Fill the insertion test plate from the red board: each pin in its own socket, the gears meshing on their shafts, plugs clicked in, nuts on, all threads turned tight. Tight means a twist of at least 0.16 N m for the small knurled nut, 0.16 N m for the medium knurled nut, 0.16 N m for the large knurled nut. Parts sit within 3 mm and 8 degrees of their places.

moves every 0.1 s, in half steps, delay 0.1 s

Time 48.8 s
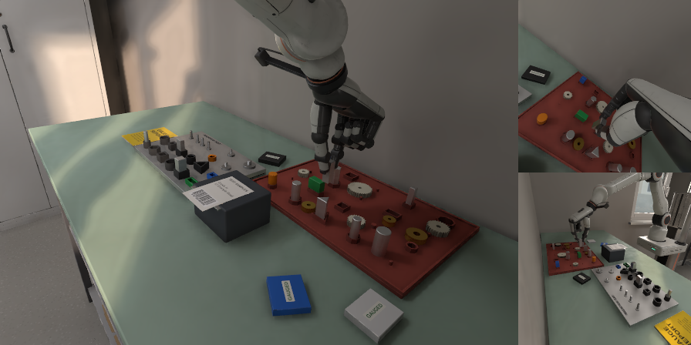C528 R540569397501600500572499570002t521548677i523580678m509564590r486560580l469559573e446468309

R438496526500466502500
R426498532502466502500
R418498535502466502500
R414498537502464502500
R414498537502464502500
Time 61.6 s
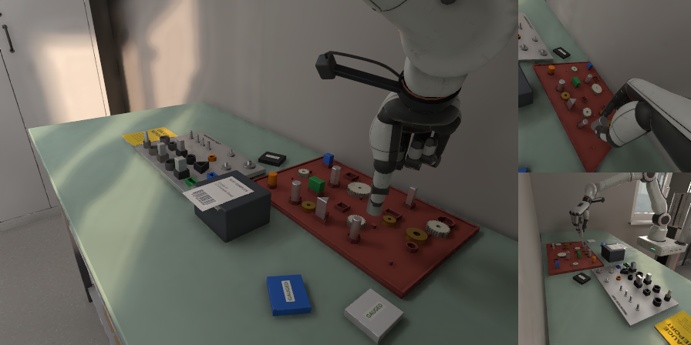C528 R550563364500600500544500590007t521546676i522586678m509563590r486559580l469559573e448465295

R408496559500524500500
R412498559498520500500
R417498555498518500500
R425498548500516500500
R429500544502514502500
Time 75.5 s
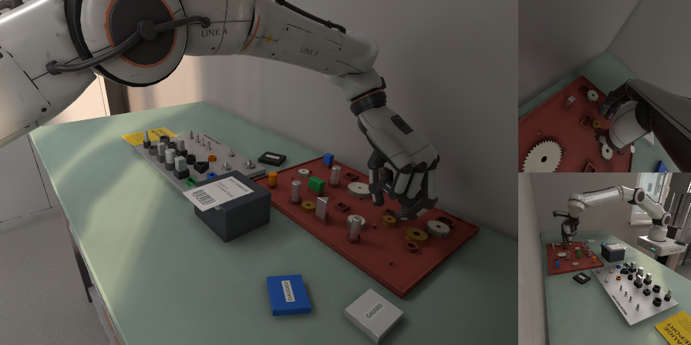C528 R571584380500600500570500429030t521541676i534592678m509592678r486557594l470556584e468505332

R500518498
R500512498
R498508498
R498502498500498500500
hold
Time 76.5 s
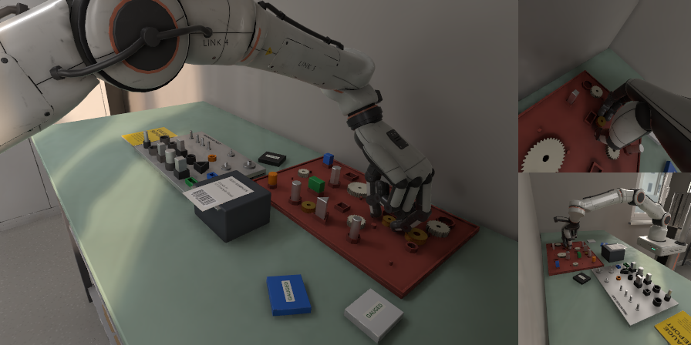C528 R571590380500600500570500429025t522542676i534589678m509588678r486557594l470556584e469506332

Rt500504500i500496500m500495500
Rt500505500i500496500m500495500
Rt500505500i500496500m500495500
Rt500502500i500501500m500499500
Rt500506498i500498499m500498498r500500499l500500499
Rt501511496i499496498m500496497r500500496l501500496
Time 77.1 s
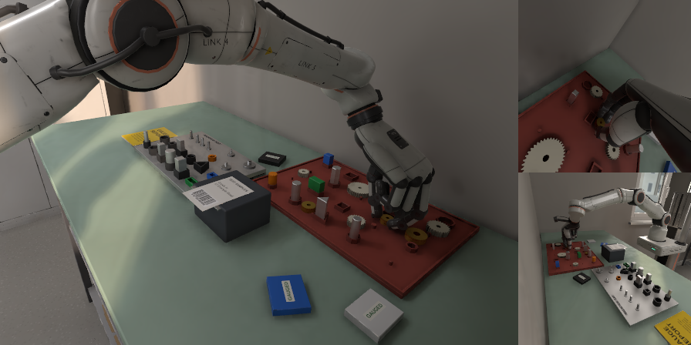C528 R571590380500600500570500429018t522544677i534585678m509582679r486557594l470556584e469506332

Rt501514496i499494498m500494497r500500496
Rr500500496l501501496
Rr500500496l501501496
Rt500511497r500501496
Rr500501496l500501497
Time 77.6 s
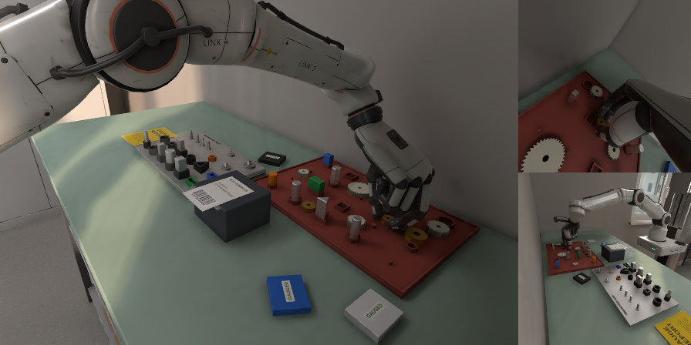C528 R571590380500600500570500429015t522547676i534585677m509582677r486557587l470557578e469506332

Rr500501496l500501497
hold
Rr500501497l500501497
hold
R500496498r499502498l500501498
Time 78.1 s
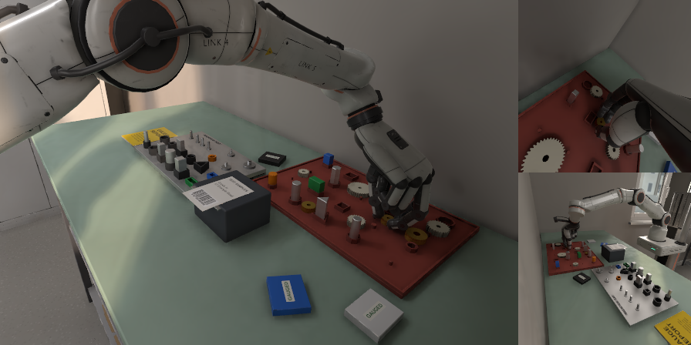C528 R571590380500600500570500429015t522547676i534585677m509582677r486558581l469558573e469506332

R498482498
R496464500
R485446509r500502499
R475440521
R466454526500494500500
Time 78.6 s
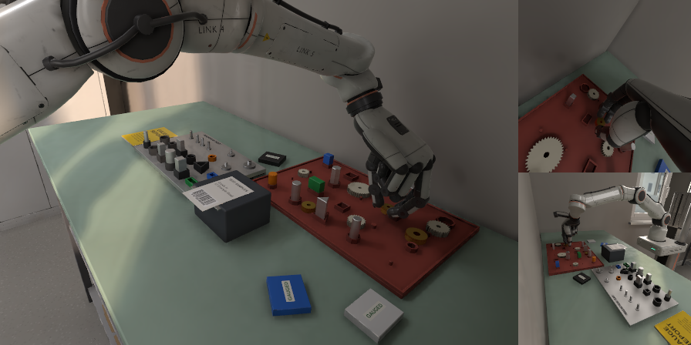C528 R568580382500600500570500429015t522547676i534585677m509582677r486561580l469559572e466503332

R464474526500486500500
R469488524500478500500
R471492522500470500500
R464494526500468500500
R456494533500466500500
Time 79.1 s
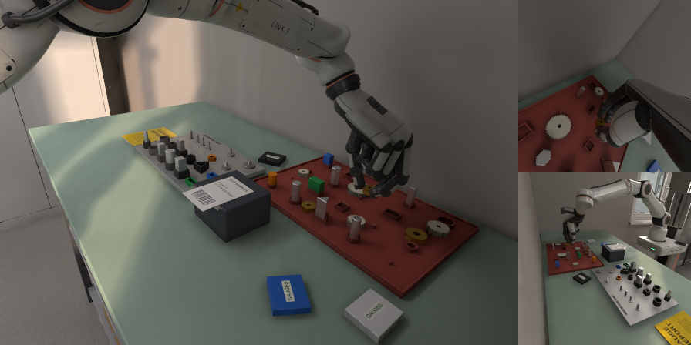C528 R560577390500600499584499446015t522547676i534584677m509582677r486561580l469559572e459492331

R447494541502466500500
R443496545502466500500
R441496547502466500500
R439496548500466500500
R439496548500466500500
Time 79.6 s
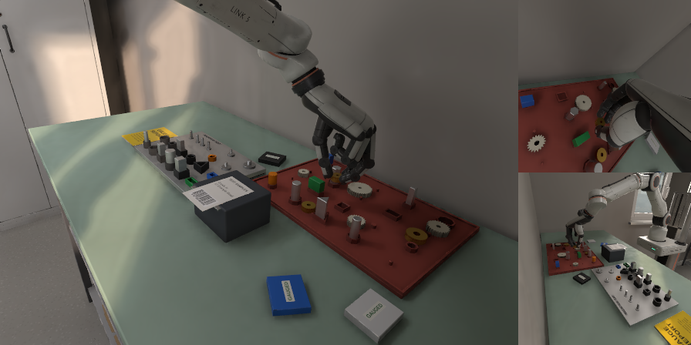C528 R546577401501600499596499473015t522547676i534584677m509582677r486561580l469559572e451484329

R441498547502466502500
R441498547502466502500
R441496547502466500500
R439496548502464500500
R439496548502464502500
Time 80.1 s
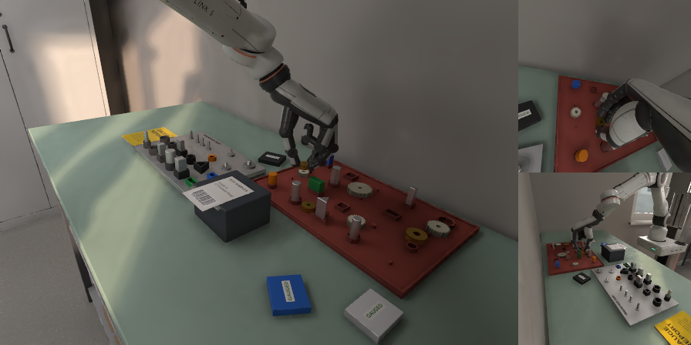C528 R529576416501600499600499509015t522547676i534584677m509582677r486561580l469559572e442477328

R439496548502464502500
R441498547502466502500
R441496547502466500500
R441496547502466500500
R441496547502466502500
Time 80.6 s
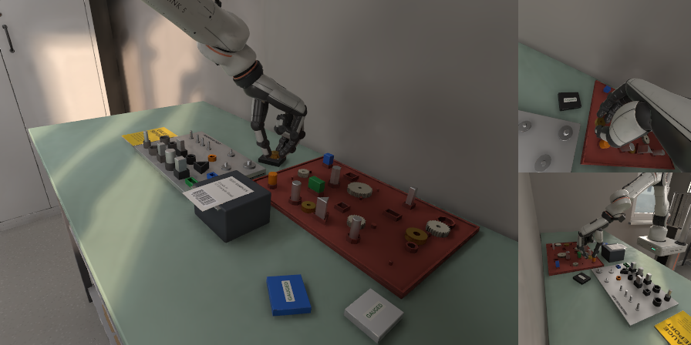C528 R512576430501600499591499541015t522547676i534584677m509582677r486561580l469559572e437475329

R441496547502464502500
R441496549502464502500
R443496547502466502500
R447498543504466502500
R454498537504466502500
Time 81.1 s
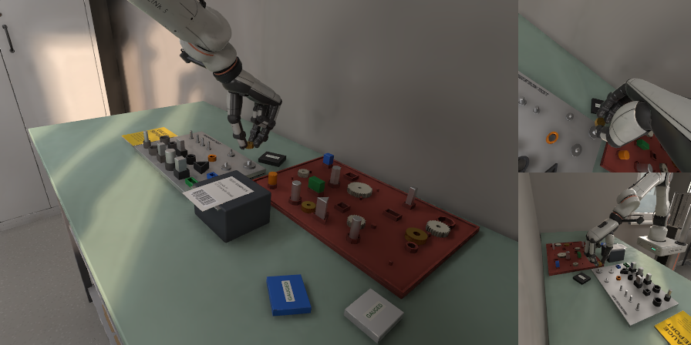C528 R498576443501600499575500567015t522547676i534584677m509582677r486561580l469559572e434476330

R466498526502468502500
R475500519502470502500
R473504522502478502500
R466510528502490502500
R471520522502496502500
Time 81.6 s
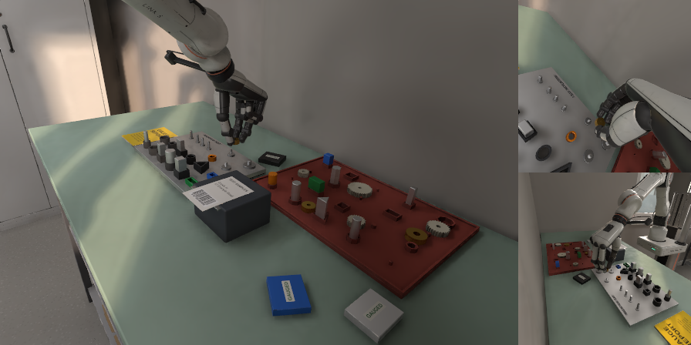C528 R487578452501600499555500584015t521547676i534584677m509582677r486561580l469559572e433478333

R483526511
R494514504
hold
hold
hold
R500498498
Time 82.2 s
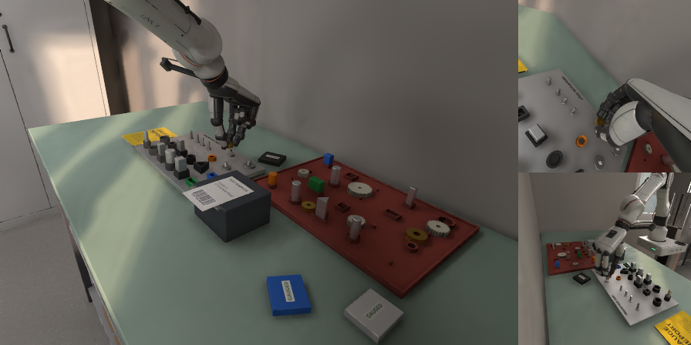C528 R485582454500600500555500584015t521547676i534584677m509582677r486561580l469559572e433480335

hold
R500500498
R502500496
R504502496
R504502498500500498500
R504504498
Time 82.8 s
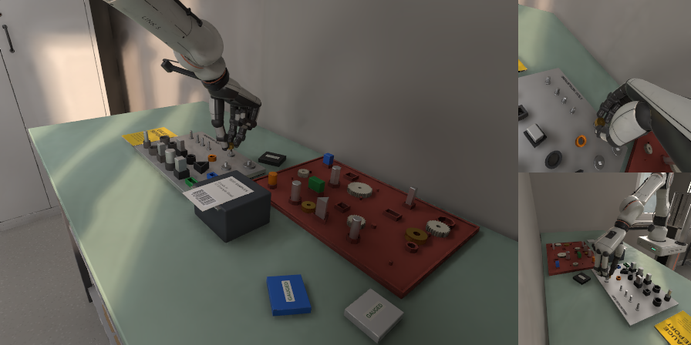C528 R486583454500600500555500584015t521547676i534584677m509582677r486561580l469559572e434480335

R504504498
R506504498t502511497
R504504498
R502506498
R500508496
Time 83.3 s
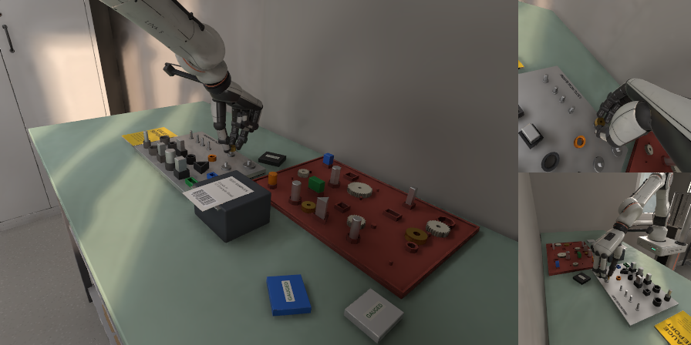C528 R487584454501600499554500584015t522547676i534585677m509582677r486561580l469559572e434481336

R498506496
R498504498
hold
hold
R500500498502510500500
R500500498500522500500
